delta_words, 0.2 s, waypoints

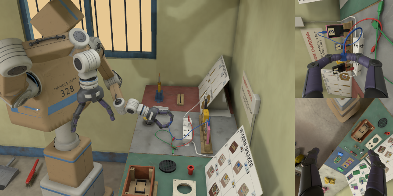R -197 603 928, 0 100 0, 87 0 49, 126, tips 0 -74 146, 0 74 147. L 128 928 1429, 92 36 -12, -36 93 6, 10, tips 0 14 130, 0 -13 130. Base. Camera 1854, 0 48 88, 100 1 0

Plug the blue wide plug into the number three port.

R right 0i500500500 L right 4 down 3 away 8 tipnear 13 ccw 5 tipleft 1 close 10t500486492i500523484 B500500500
